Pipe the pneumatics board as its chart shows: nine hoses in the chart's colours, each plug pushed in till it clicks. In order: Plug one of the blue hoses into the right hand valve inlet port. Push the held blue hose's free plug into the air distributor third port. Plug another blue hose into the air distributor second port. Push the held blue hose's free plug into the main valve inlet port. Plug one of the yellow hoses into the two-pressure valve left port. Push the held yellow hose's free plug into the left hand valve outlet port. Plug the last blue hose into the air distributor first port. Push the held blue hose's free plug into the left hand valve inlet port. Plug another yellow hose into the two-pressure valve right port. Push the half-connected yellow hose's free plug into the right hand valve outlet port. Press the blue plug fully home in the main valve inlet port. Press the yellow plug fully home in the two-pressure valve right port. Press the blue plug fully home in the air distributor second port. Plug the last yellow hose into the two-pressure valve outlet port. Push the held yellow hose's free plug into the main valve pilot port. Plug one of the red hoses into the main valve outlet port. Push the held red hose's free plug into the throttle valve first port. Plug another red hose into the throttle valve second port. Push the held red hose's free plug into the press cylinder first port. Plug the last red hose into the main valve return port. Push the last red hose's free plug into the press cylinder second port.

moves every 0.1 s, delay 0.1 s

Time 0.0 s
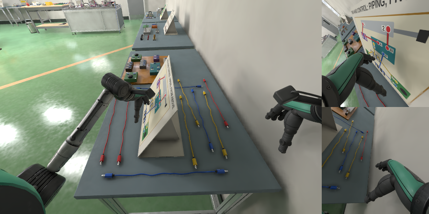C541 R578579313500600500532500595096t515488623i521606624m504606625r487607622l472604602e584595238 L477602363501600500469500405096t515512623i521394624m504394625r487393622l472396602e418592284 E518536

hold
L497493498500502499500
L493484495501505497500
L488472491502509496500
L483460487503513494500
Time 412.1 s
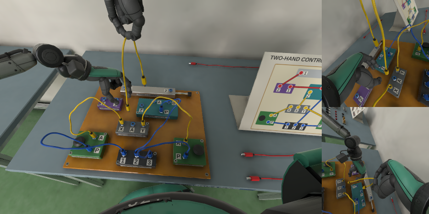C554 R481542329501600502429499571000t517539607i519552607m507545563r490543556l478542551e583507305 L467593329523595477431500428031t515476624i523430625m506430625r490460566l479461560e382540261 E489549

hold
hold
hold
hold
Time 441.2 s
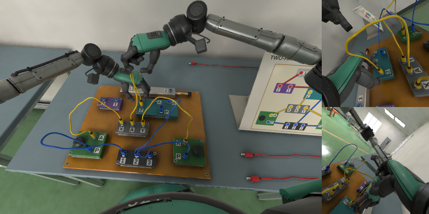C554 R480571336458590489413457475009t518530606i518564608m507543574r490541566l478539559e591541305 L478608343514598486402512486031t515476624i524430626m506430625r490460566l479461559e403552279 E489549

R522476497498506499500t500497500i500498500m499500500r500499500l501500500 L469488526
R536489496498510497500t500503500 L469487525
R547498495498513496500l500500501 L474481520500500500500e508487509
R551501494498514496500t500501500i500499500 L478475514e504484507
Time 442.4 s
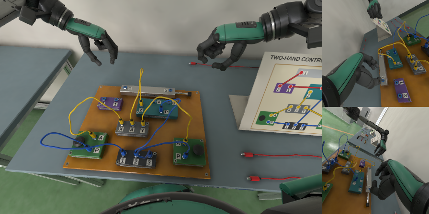C554 R535563331469595501409470529006t517532606i518562607m506543574r490540566l479539560e624530260 L452573355516598487403513480031t515476624i524430626m506430625r490460566l479461559e398537279 E489549

R551503494498514495500 L474486477501485498500
R551503495498515495500e502498461 L474486477500485498500e469494460
R551503496497515496500 L474485477500485498500
R551503496497514496500 L474486478501485498500
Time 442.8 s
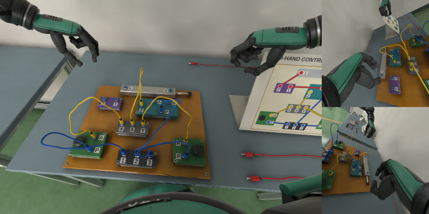C554 R558564329476597504416478549006t517532607i518562607m506543574r490540566l479539560e626527242 L441567346521598493410516459031t515476624i524430626m506430625r490460566l479461559e383535263 E489549

R551503495497514495500 L474486478501485498500
R551502495497515495500 L474485477501486498500
R551502495498515495500 L474485477500486498500
R551502496498515495500 L474486478500485498500
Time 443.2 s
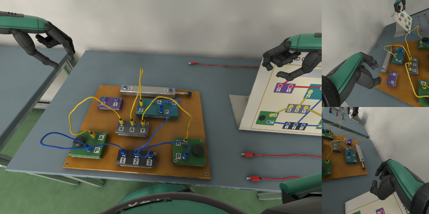C554 R580565327483599504428485568006t517532607i518562607m506543574r490540566l479539560e624525229 L429560336524597500422520440031t515476624i524430626m506430625r490460566l479461559e374533245 E489549

R551503496497515496500 L474486478501485498500
R551503495497515496500 L475486478501485498500
R551503495497514495500 L475486477500485498500
R551503496498514495500e498499494 L474485477500485498500
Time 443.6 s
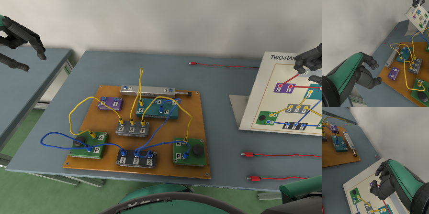C554 R603566325490599503445492583006t517532607i518562607m506543574r490540566l479539560e622523221 L418554327527596508439523424031t515476624i524430626m506430625r490460566l479461559e371531226 E489549

R551502496498515495500 L474486478501486499500
R549502496498515495500 L477486479501486499500
R539502496498512496500 L482489484500489499500
R528501498498508497500 L487493490500493499500
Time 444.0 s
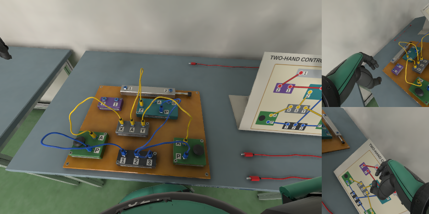C554 R625568323497600501464498593006t517532607i518562607m506543574r490540566l479539560e621522219 L407548318526595515458525413031t515476624i524430626m506430625r490460566l479461559e372528209 E489549

R514501500499504498500 L493497495
L498499499500499500500
R500500500
hold
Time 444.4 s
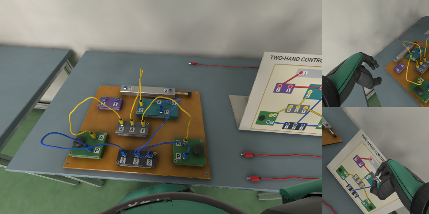C554 R633568323500600500471500596006t517532607i518562607m506543574r490540566l479539560e621521219 L404546315526595517464526410031t515476624i524430626m506430625r490460566l479461559e373528205 E489549

B500501499
B501508491
B503521478
B506534464
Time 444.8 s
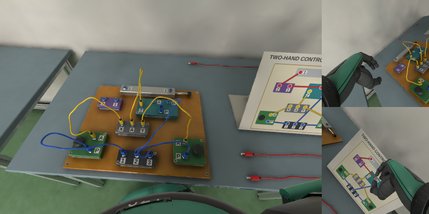C554 R633569323500600500471500596006t517532607i518562607m506543574r490540567l479539560e620521219 L403546315526595517464526410031t515476624i524430626m506430625r490460566l479461559e372528205 E489549

B508543454
B509549448
B509549448
B508544452
